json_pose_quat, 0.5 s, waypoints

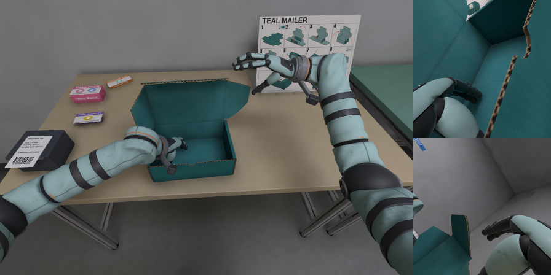R 582 -105 246, 10 81 -58, -7 59 81, 81, tips 13 -11 103, 18 89 104, 4 90 105. L 495 95 13, 3 -1 -100, -90 43 -3, 81, tips 12 11 103, 18 -89 104, 3 -90 105. Base. Head 0 42. Camera 133 0 526, 66 0 -75, 0 -100 0
{"right": {"position": [0.582, -0.105, 0.246], "rotation": [0.062, -0.008, 0.889, 0.454], "gripper": 0.081, "thumb": [0.013, -0.011, 0.103], "index": [0.018, 0.089, 0.104], "middle": [0.004, 0.090, 0.105]}, "left": {"position": [0.495, 0.095, 0.013], "rotation": [0.011, -0.534, 0.845, -0.011], "gripper": 0.081, "thumb": [0.012, 0.011, 0.103], "index": [0.018, -0.089, 0.104], "middle": [0.003, -0.090, 0.105]}, "base": [0.000, 0.000, 0.000], "head": [-0.001, 0.734]}

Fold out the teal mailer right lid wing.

{"right": {"position": [0.599, -0.133, 0.226], "rotation": [0.050, 0.101, 0.941, 0.318]}, "left": {"position": [0.495, 0.096, 0.004], "rotation": [0.001, -0.531, 0.847, 0.001], "thumb": [0.012, 0.007, 0.104], "middle": [0.004, -0.090, 0.107]}}
